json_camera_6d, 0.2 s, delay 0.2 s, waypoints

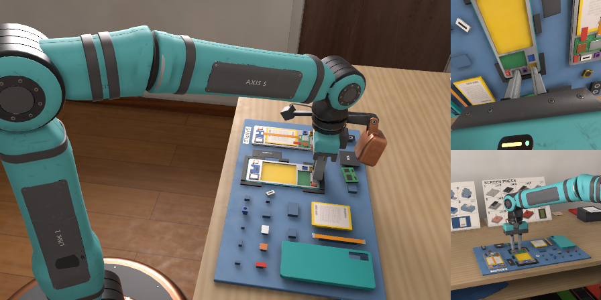R 207 44 954, -2 77 64, 15 -63 76, 22. Camera 666, 2 -77 -64
{"arm": {"position": [0.207, 0.044, 0.954], "rotation": [-0.989, -0.110, 0.099, 0.146, -0.628, 0.764], "gripper": 0.022}}

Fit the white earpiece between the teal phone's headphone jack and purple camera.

{"arm": {"position": [0.178, 0.041, 0.926], "rotation": [-0.999, 0.006, -0.044, -0.038, -0.636, 0.771], "gripper": 0.022}}
